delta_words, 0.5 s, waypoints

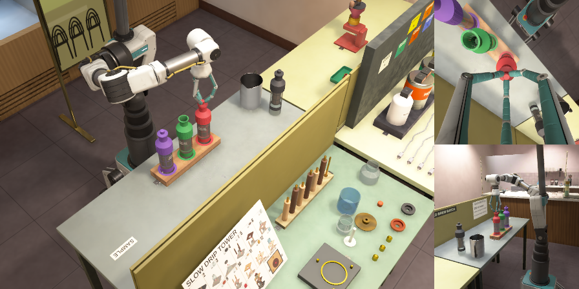R -72 1280 1442, 0 100 0, 45 0 89, 12, tips 0 -13 198, 11 6 198, -11 6 199. Base. Camera 1546, -1 73 68, 100 1 0

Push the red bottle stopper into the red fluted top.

R left 1 down 17 tipaway 0 close 12t500511496i485492494m514492495
